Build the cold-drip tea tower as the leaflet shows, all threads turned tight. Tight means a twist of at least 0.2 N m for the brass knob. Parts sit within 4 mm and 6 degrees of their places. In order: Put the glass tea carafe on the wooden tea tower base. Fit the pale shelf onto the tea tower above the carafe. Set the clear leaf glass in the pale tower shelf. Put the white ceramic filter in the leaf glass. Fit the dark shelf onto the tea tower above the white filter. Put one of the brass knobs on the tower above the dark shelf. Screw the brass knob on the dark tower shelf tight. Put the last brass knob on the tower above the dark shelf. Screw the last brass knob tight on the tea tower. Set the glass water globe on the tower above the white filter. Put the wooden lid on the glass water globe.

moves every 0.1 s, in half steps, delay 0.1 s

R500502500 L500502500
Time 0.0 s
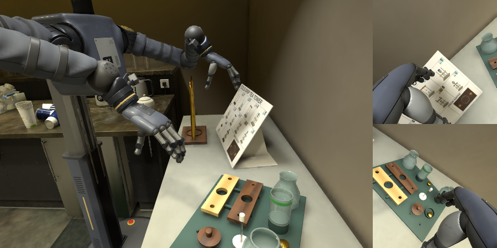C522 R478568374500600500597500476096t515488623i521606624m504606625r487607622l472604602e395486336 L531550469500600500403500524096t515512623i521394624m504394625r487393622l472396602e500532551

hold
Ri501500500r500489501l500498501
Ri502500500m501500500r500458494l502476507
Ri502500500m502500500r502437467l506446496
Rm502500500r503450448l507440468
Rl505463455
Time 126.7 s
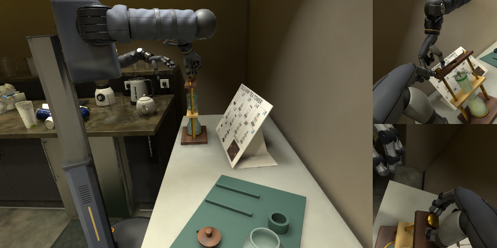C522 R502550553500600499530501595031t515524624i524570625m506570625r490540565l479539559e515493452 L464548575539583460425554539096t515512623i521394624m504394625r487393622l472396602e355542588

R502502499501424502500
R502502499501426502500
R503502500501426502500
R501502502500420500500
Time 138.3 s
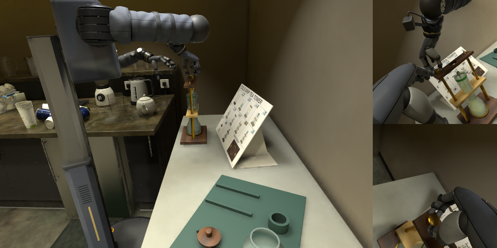C522 R503551553500600501591499542017t511531624i524563624m506564624r490543556l478542551e509497466 L464548575539583460425554539096t515512623i521394624m504394625r487393622l472396602e355542588

hold
R500506500498508501500
R500506500498514501500t512526490m500488495
R499506498498518501500
R499506498498518501500
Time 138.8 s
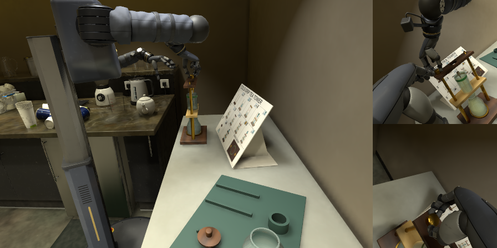C522 R503551553500600501592500539017t512531624i524563624m506564624r490543556l478542551e509497467 L464548575539583460425554539096t515512623i521394624m504394625r487393622l472396602e355542588

R499506498498518501500
R497506500500518500500t513526490
R497506500500518500500
R498506501498516501500
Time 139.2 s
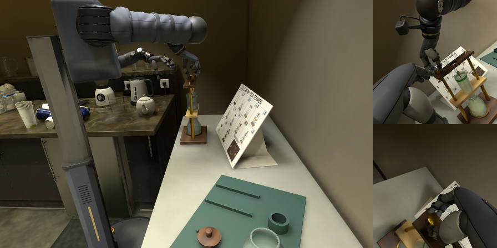C522 R503551553500600501597499526017t512531624i524563625m506563624r490543556l478542551e507498470 L464548575539583460425554539096t515512623i521394624m504394625r487393622l472396602e355542588

R498506501498510501500
Rt514526490i498487496
hold
hold
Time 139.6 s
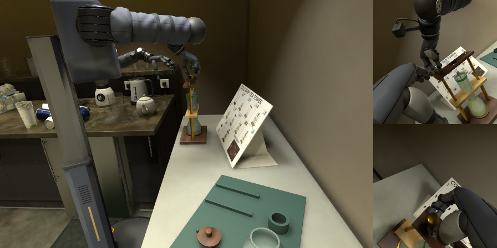C522 R503551553500600500598500521016t512532623i524564625m506563624r490543556l478542551e506498471 L464548575539583460425554539096t515512623i521394624m504394625r487393622l472396602e355542588

hold
hold
R500504503500472500500t514526489i496485495m499488495e512486480
R500504503500446500500t511520493i497489496m499491496
R498502501500458500500t503507498i499496499m500497499
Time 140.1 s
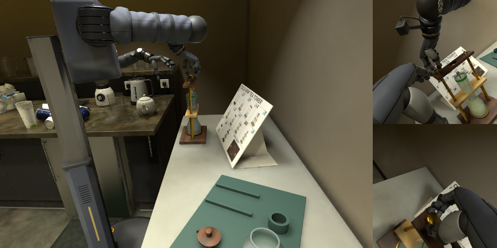C522 R503551553500600500594499535016t516532624i524565625m506562624r490543556l478542551e508497469 L464548575539583460425554539096t515512623i521394624m504394625r487393622l472396602e355542588

Rt497500500i501500500m501502500
Rt496498500i501501500m501504501
Rt497498500i501502500m500505500
Rt499497500i500503500m500505500
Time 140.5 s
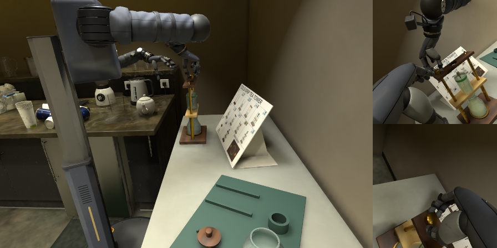C522 R503551553500600500589500546022t514529624i525567625m506565624r490543556l478542551e510496465 L464548575539583460425554539096t515512623i521394624m504394625r487393622l472396602e355543588

Rt500495500m500505500r500498504l500498504
Rt501496500i499501500m500505501l500499503
Rt501497500m500501501r500498507l501498505
Rr500500504
